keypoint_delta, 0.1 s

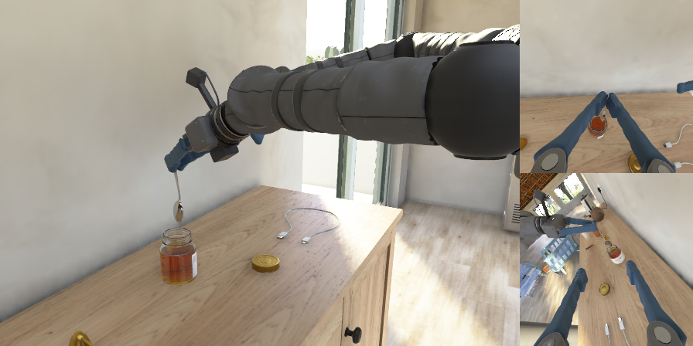R -40 211 1005, -41 43 -80, -73 38 58, 80. L -154 208 804, -63 52 58, 68 0 74, 1. Camera 445, 0 27 96, 100 0 0

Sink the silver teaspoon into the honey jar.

R500500500 L500504498497500496503500502
